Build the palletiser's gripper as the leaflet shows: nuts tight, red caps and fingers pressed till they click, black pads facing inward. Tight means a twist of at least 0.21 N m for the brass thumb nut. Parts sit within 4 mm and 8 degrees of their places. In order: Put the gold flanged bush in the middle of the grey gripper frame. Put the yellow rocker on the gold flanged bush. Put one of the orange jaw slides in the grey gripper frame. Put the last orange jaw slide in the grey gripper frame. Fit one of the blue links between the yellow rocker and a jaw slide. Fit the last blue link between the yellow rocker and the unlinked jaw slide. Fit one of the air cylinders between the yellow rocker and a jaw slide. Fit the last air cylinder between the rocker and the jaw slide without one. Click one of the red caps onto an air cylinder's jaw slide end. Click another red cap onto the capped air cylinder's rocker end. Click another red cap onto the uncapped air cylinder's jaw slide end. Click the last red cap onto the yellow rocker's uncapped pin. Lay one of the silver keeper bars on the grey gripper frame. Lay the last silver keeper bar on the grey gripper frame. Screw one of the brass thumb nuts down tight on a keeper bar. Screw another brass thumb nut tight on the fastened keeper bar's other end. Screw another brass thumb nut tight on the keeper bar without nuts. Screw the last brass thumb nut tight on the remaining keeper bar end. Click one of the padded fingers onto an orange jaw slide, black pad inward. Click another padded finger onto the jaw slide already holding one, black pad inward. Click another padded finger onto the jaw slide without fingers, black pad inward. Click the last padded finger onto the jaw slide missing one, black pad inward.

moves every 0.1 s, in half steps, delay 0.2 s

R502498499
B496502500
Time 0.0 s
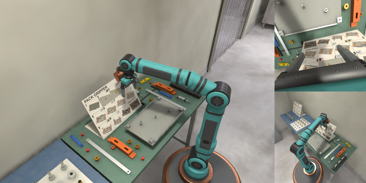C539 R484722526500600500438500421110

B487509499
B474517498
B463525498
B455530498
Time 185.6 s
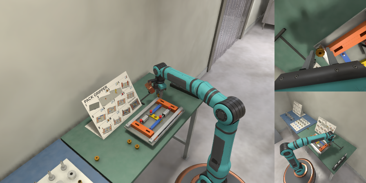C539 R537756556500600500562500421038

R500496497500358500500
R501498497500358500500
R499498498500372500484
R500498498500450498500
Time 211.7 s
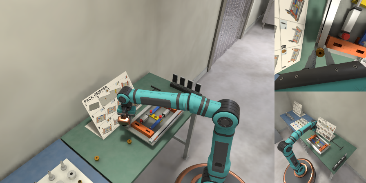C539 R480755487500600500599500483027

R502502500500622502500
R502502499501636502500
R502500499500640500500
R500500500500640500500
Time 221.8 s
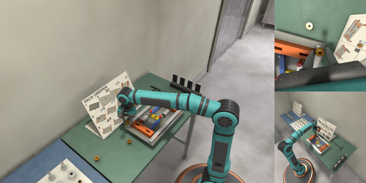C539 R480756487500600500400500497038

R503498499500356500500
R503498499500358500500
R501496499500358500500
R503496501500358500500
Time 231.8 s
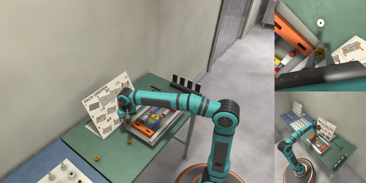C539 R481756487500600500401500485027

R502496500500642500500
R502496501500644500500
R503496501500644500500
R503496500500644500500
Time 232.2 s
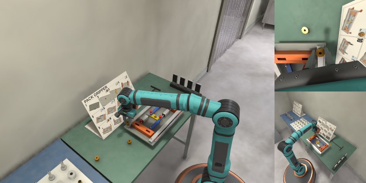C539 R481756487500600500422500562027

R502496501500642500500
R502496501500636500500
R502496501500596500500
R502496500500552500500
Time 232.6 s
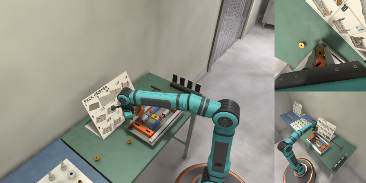C539 R481756487500600500493500600027

hold
hold
hold
hold
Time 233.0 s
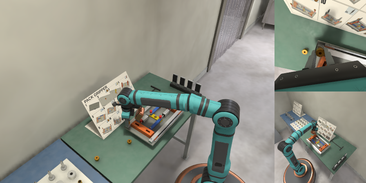C539 R481756487500600500516500599027

R502496500500454500511
R502496500500408500500
R502496500500372500500
R502498500500360500500
R502498500500358500500
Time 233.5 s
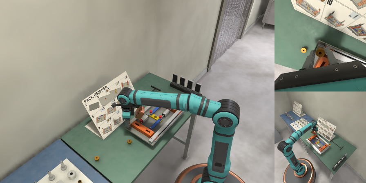C539 R481756487500600500485500599038

R503498499500356500500
R503498500500358500500
R503498500500358500500
R503498501501358502500
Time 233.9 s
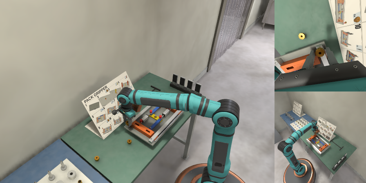C539 R480756487500600500417500556038

R502498499501356502500
R502496500500356502500
R502496498500356500500
R502498501500358500500
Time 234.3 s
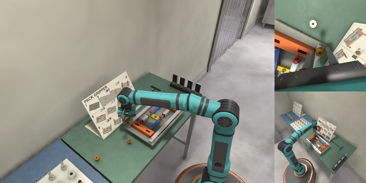C539 R481756487500600500403500477038

R503498499500358500500
R503498500499358501500
R503498500498356501500
R503498501500356500500
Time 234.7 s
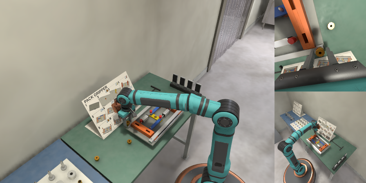C539 R480756487500600500452500413038

R502498500500358500500
R502498498500358500500
R502498499500358500500
R502498501500356500500
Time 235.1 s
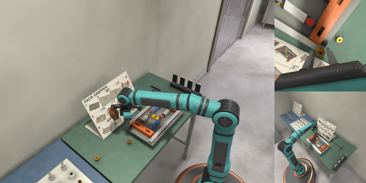C539 R481756487500600500532500405038

R502498501500356500500
R503498500500356500500
R502498499500358500500
R502496499500358500500
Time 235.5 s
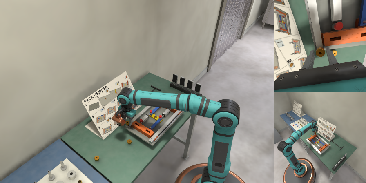C539 R480756487500600501592500460038

R502496500500358498500
R502498500500358498500
R502498501500372500484
R503498499500448500500
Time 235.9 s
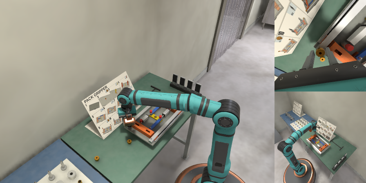C539 R481756487500600500591500541038

R503498500500538500500
R503498500500606500500
R503498500500634500500
R503498499500640500494
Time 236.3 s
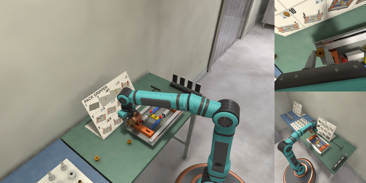C539 R481756487500600500580500560027

R503498499500642500500
R502498500500642500500
R502498500500642500500
R502498499500642500500
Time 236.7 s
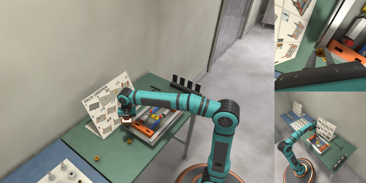C539 R481756487500600500599500484027

R502496499500642500500
R502496499500642500500
R500496500500642500500
R502496501500642500500
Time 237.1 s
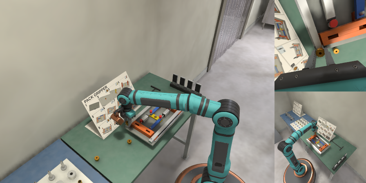C539 R481757487500600500555500416027

R502496501500642500500
R502496500500642500500
R500496500500642500500
R500496500500642500500
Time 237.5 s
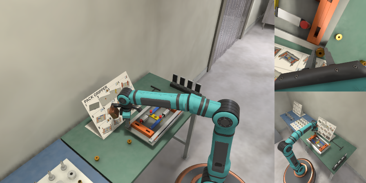C539 R481757487500600500476500403027

R501496502500642500500
R501496501500642500500
R502496501500642500500
R502496501500642500500
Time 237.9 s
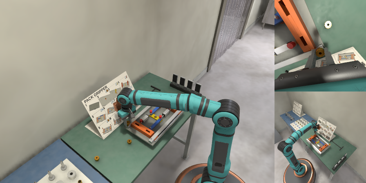C539 R481757487500600500412500452027

R502496500500642500500
R502496502500642500500
R502496502500642500500
R503496501500640500500
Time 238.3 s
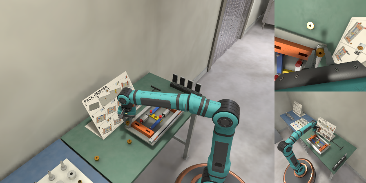C539 R481757487500600500405500532027

R503496500500608500500
R500496500500564500500
hold
hold
